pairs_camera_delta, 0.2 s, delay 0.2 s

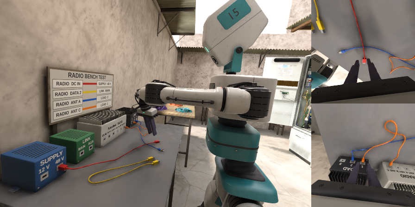R -141 86 1264, -46 86 22, -25 12 -96, 27. L -20 180 958, 21 91 36, -71 -11 69, 31. Base. Camera 397, 8 -99 -14

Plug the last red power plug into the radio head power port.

R: position x=+0 y=-1 z=+0 rotation rx=+0.0 ry=+0.0 rz=+0.1 | L: position x=+26 y=+22 z=+40 rotation rx=+3.5 ry=+11.4 rz=+0.9 | base forward=+0 left=+0 turn_left=+0.0
